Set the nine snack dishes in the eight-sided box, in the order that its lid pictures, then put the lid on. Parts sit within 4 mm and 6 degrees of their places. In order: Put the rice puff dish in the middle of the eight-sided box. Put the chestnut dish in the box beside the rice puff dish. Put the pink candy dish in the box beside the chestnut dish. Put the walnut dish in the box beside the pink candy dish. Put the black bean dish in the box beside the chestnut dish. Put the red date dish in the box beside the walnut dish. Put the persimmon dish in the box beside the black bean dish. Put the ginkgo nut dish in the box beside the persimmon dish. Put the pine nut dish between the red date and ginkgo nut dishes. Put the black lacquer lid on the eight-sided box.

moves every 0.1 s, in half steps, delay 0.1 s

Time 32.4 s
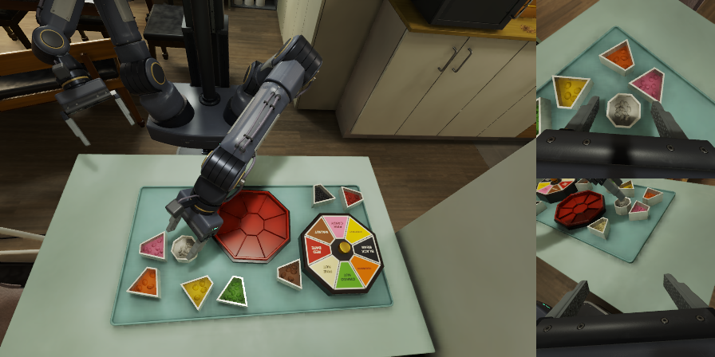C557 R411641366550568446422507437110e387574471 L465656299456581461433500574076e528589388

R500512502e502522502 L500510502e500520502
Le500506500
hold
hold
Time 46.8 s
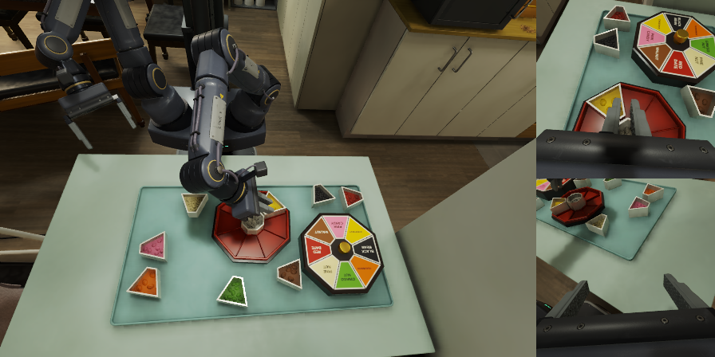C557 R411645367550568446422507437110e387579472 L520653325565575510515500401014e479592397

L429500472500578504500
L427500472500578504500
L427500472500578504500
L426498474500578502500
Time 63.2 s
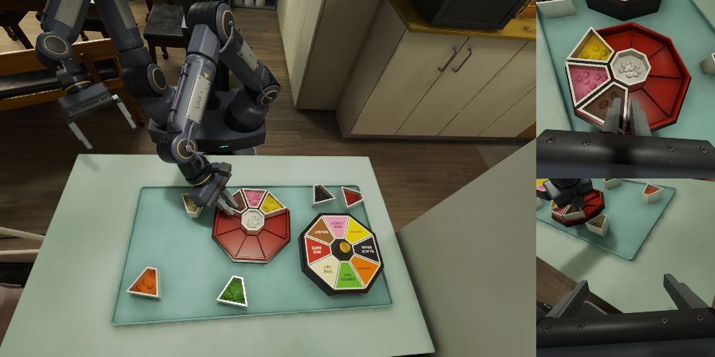C557 R410645367550568446422507437110e387579472 L495664327554581477461500408014e477585410

L514446505500508500500
L529456508500516500500
L553472513500530502500
L570488520500540502500
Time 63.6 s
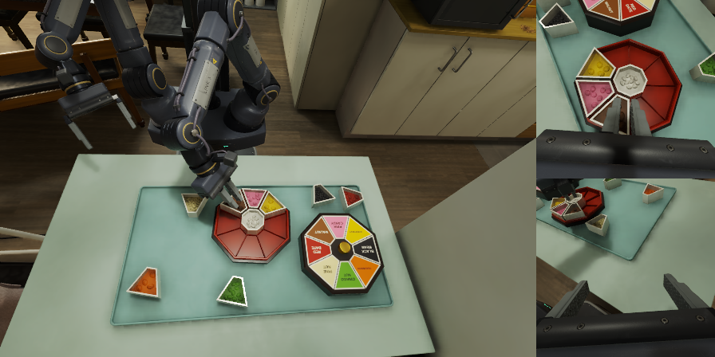C557 R410645366550568446422507437110e387579472 L499655327552581472453500412014e482580414

L582498523502548502500
L586500525502552502500
L591500526502554502500
L591500526502554502500
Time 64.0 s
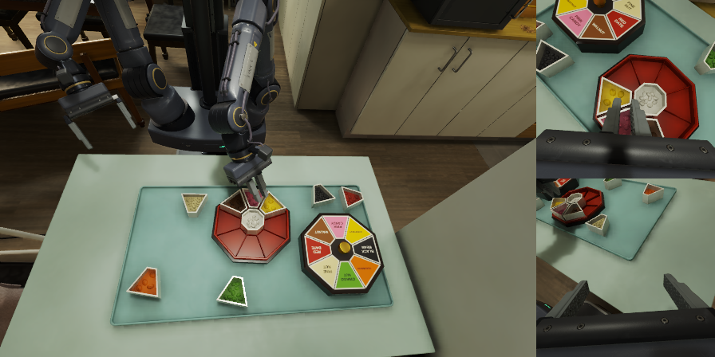C557 R410645367550568446423507437110e387579472 L514654331540582459428500430014e502572425

L589500526502554502500
L587498527502554500500
L583498527502550500500
L579500527502548500500
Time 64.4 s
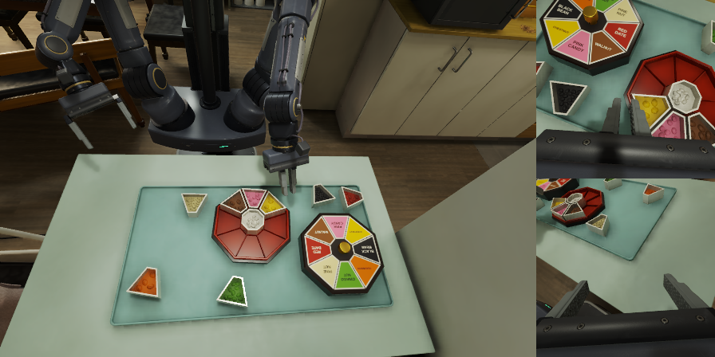C557 R411644367550568446423507437110e387579472 L535654337518583447405500468014e528570437

L570506524502546500500
L570516524502544500500
L556518517500534500500
L537516513500524498500
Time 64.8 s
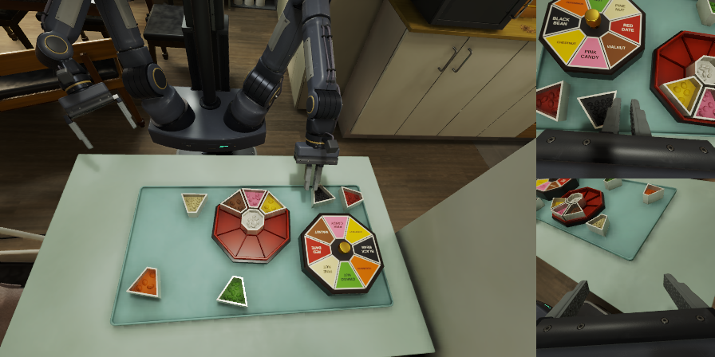C557 R411644367550568446422507437110e387579472 L550657343500584446400499499014e538573444

L519510506500514498500
hold
L500500502500502500500
hold
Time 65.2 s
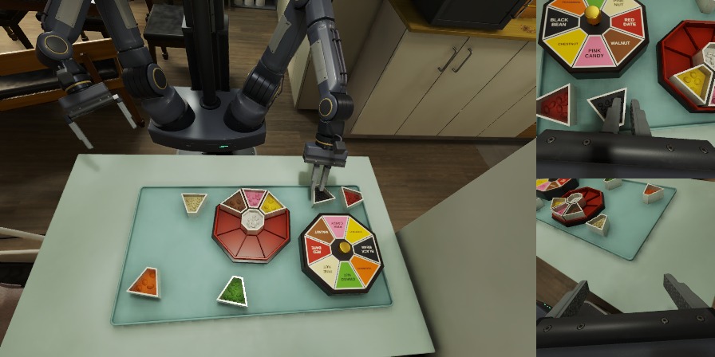C557 R411644367550568446422507437110e387579472 L554658344496584445400500508014e538573442

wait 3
L498500500
hold
L498500500
hold
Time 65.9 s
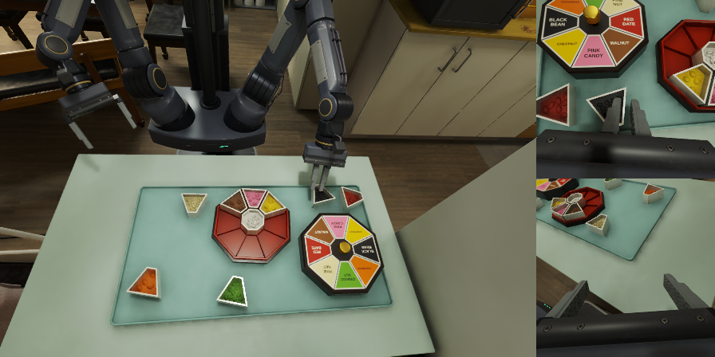C557 R411644367550568446422507437110e387579472 L554658344496584445400500508014e538573442

hold
L500514500
L502530500
L502534500
L500528500e505504484
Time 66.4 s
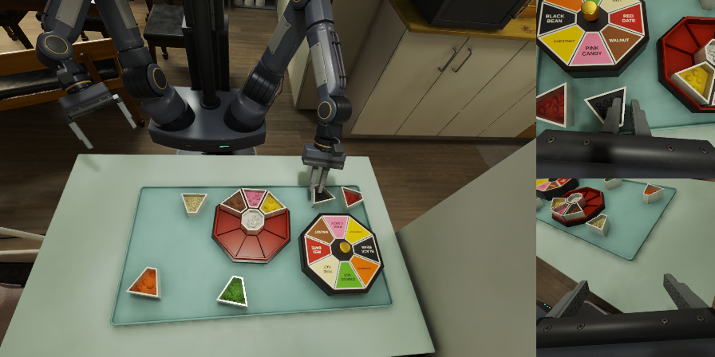C557 R411644367550568446422507437110e387579472 L554661343495584446400500508014e538573440

L500518500
L502510502500500500486
L498504502
hold
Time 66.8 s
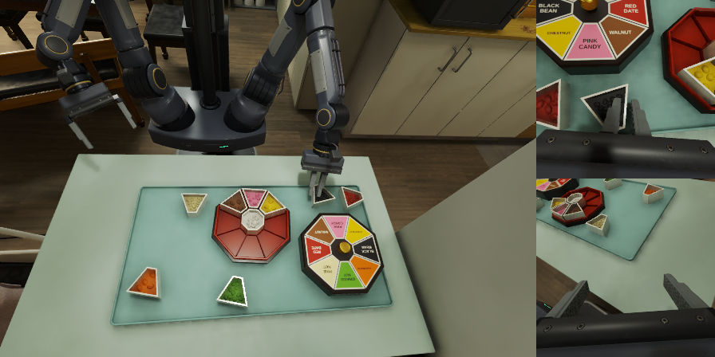C557 R411644367550568446422507437110e387579472 L554666343496584445400500508014e538573437

hold
L500494500
L500470500
L500444500500498500500
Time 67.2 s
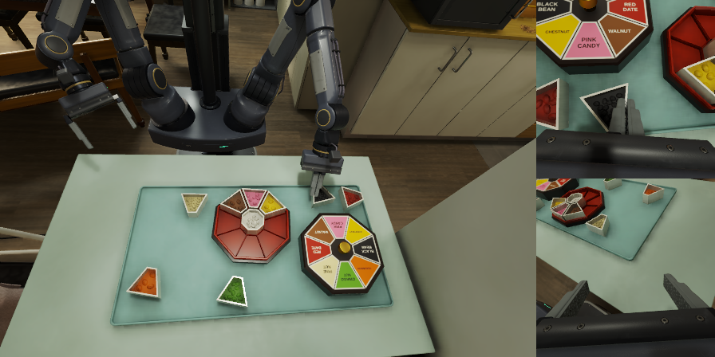C557 R411644367550568446422507437110e387579472 L554666343495584446400500508002e538573437

L494434495500490500500
L485440485500480500500
L471460470500466500500
L462482457500452500500
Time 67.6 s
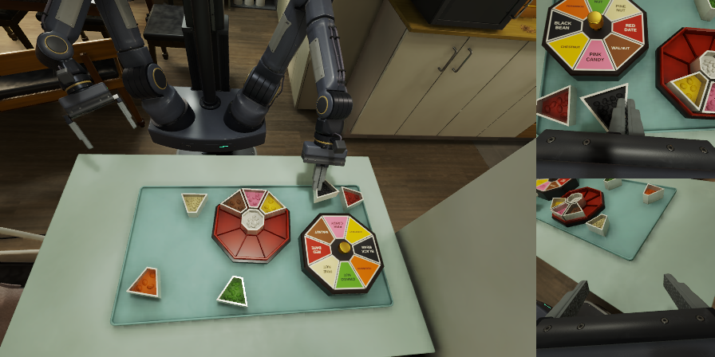C557 R411644367550568446422507437110e387579472 L553656342498584446400500503002e539573443

L454494450500442500500
L451496448500438498500
L450498450498436498500
L450498450498436500500e394504417
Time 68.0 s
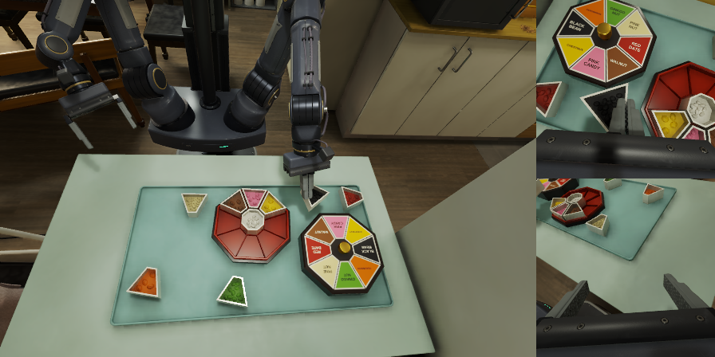C557 R411644367550568446422507437110e387579472 L543652332520584450407501463002e530572433

L448498450498434500500e384516414
L448498450498434500500
L452500456498440500500
L459502463498450500500
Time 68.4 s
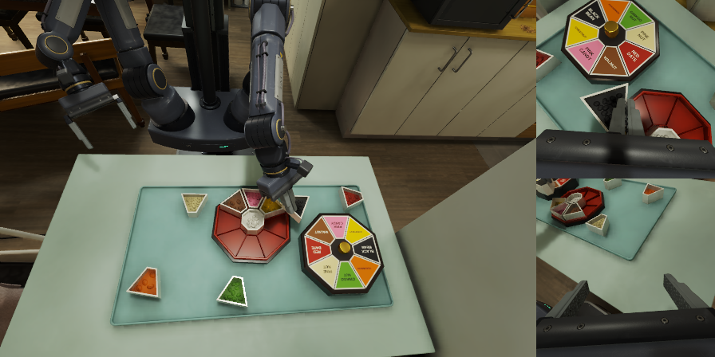C557 R411645367550568446422507437110e387579472 L532652321542584465435501424002e507575415

L468506475500462500500
L478512482500474500500
L491510493
L498502500500496502500
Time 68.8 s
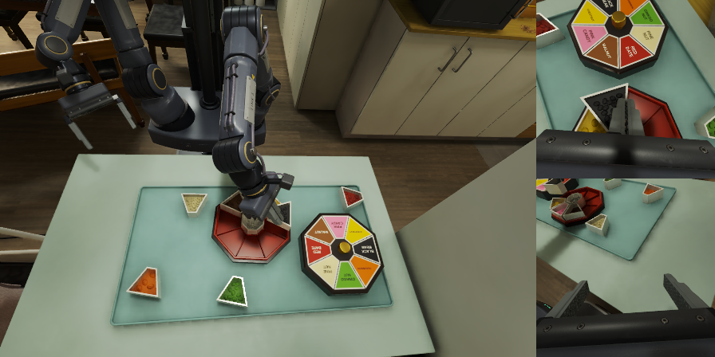C557 R410645366550568446422507437110e387579472 L525653315550584477457501410002e495583403

L500498502
hold
hold
L502514502
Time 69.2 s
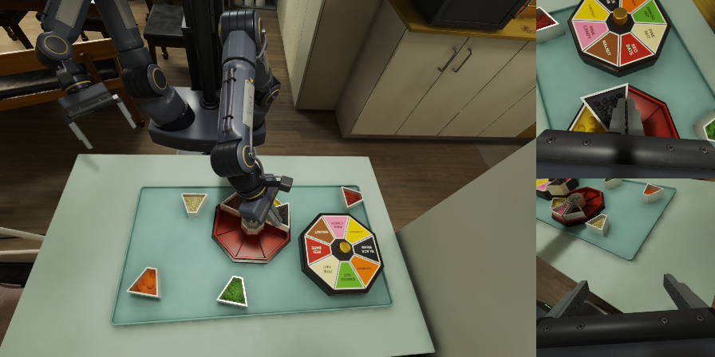C557 R411645367550568446422507437110e387579472 L525654314550584479461500408002e495583402

L504530500498500498500
L504538500
L502532502
L502524504
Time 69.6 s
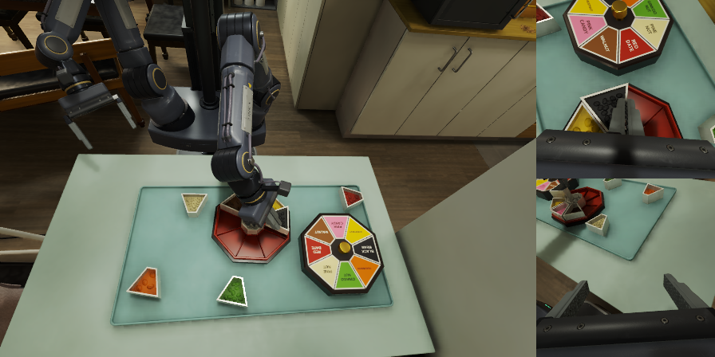C557 R411645366550568446422507437110e387579472 L525660314551583478461500408002e494585400

L502518502
L500512500
L500508502500500500512
hold
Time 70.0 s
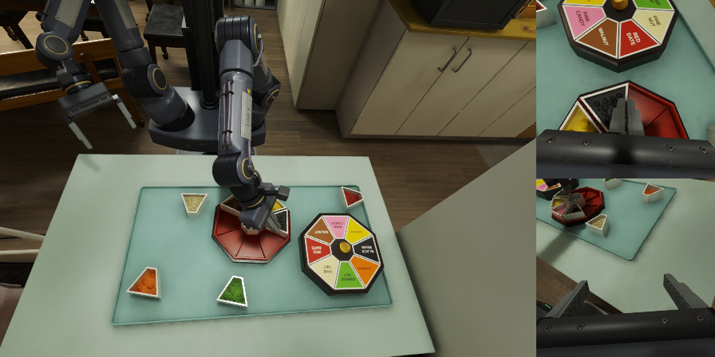C557 R411645367550568446422507437110e387579472 L525664314551583478461500408002e493586399

hold
L502500502
hold
hold
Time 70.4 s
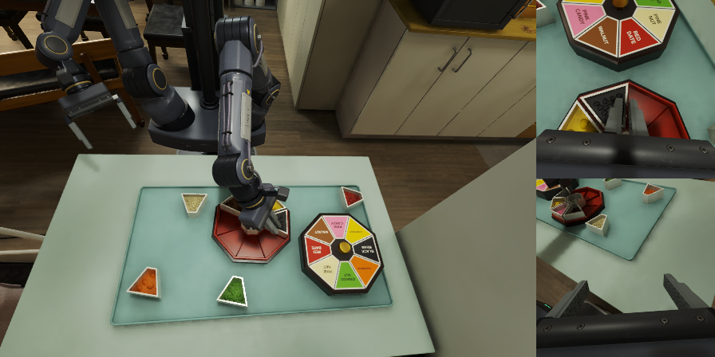C557 R411645367550568446422507437110e387579472 L525665314551584478461500408014e493586399

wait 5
L502498502
hold
hold
hold
L500476502
L502452504
L515446509500508500500
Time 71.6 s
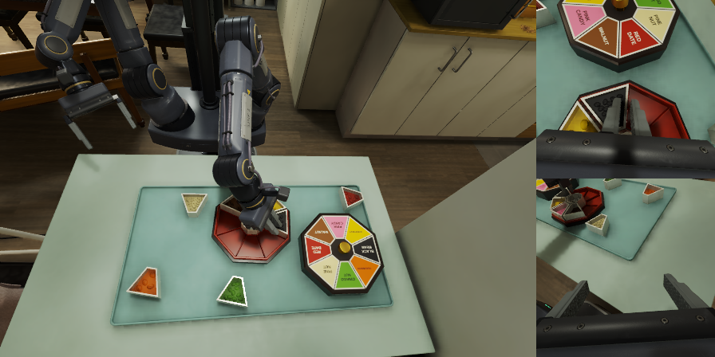C557 R411645367550568446422507437110e387579472 L525664314551583479461500408014e493585399

L531456515500518500500
L555476527500530500500
L574490540498540498500
L586498547498548498500
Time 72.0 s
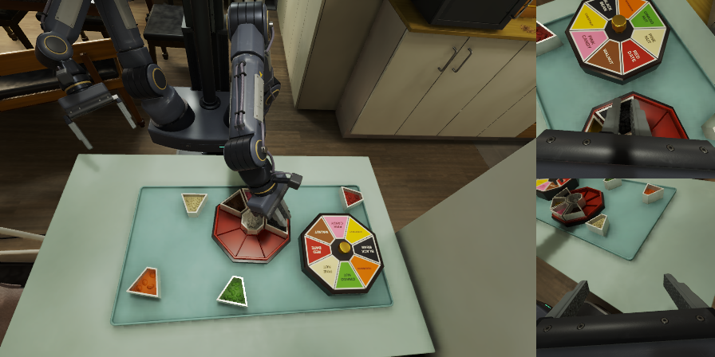C557 R410645367550568446422507437110e387579472 L532654317548583472449500414014e501579407

L591498548498554498500
L595498552498556498500
L591500552498554498500
L585500549500550500500
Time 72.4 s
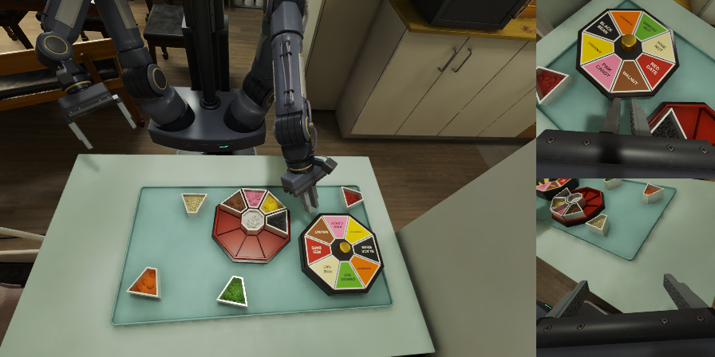C557 R411645367550568446423507437110e387579472 L548654325537582457424500435014e522572423

L578498545500546500500
L572502540498542498500
L566510538498540498500
L557516535498536498500
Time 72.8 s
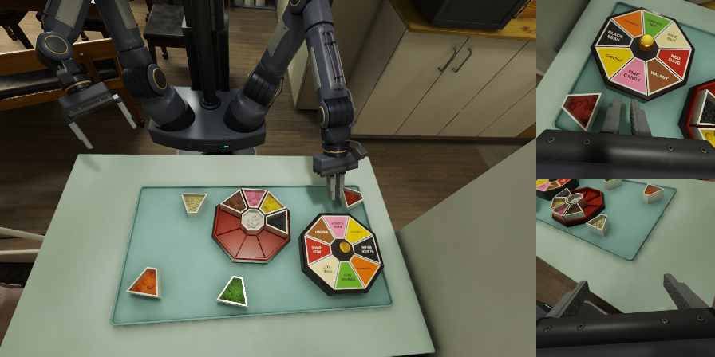C557 R411644367550568446422507437110e387579472 L566654335519582446406499465014e537573436

L544516526498528498500
L529512516498518498500
L513508509
hold
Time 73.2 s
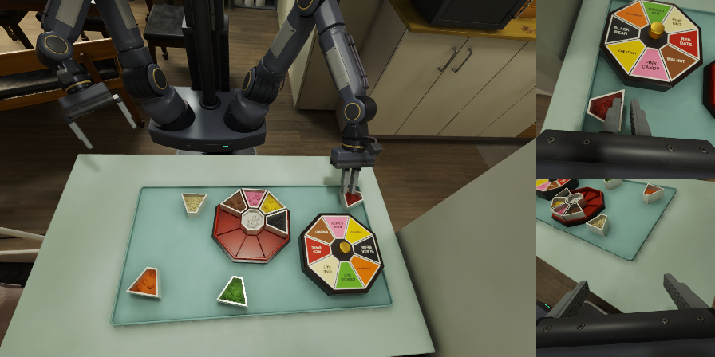C557 R411644367550568446422507437110e387579472 L577658342507581441401500488014e541574438

hold
L500498500
L500504500
L500520498502502500500
